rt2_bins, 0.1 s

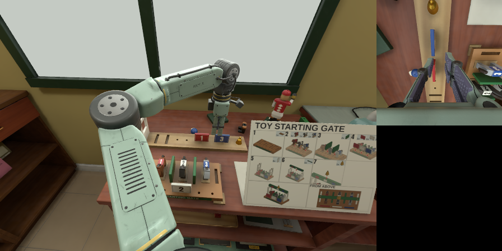R 754 -78 111, -1 0 -100, -100 -1 1, 26. Base. Camera 242 6 530, 78 6 -62, 8 -100 0

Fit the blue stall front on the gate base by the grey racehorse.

0 132 126 122 128 128 128 200 128 128 128
